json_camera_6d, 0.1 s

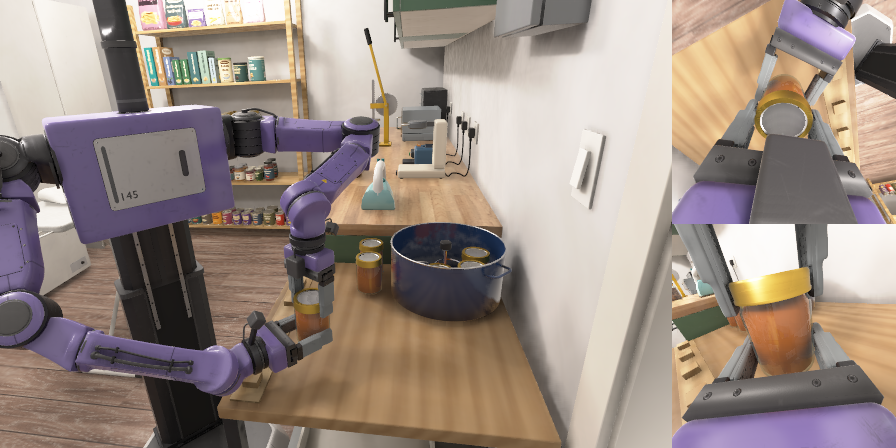R -43 216 821, 81 -25 52, 58 28 -77, 72. L -50 160 796, 3 93 36, -75 -22 63, 72. Base. Camera 586, -5 -93 -36
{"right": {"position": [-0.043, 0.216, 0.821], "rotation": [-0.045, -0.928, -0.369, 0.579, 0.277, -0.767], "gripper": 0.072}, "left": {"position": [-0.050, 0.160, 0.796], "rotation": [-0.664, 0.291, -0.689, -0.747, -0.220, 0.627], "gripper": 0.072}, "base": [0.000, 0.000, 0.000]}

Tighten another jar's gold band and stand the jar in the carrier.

{"right": {"position": [-0.044, 0.214, 0.821], "rotation": [-0.043, -0.930, -0.366, 0.582, 0.275, -0.766], "gripper": 0.062}, "left": {"position": [-0.049, 0.159, 0.795], "rotation": [-0.948, 0.156, -0.277, -0.314, -0.331, 0.890], "gripper": 0.067}, "base": [0.000, 0.000, 0.000]}
